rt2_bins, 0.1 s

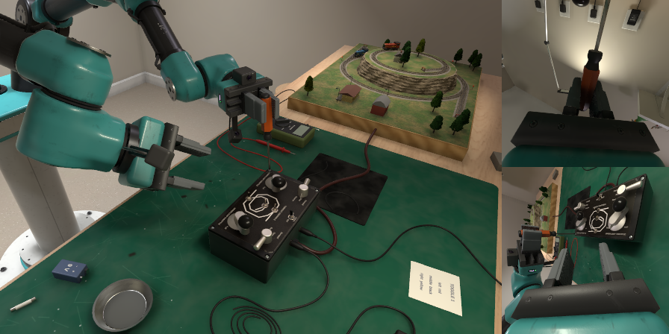R 927 -160 149, 56 66 -50, 25 -71 -66, 44. L 965 1 194, 88 -48 3, 48 88 6, 17. Camera 1196 -489 465, -37 71 -60, 87 49 4

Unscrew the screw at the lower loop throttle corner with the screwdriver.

0 128 128 128 128 128 128 135 128 129 128 125 129 144 255
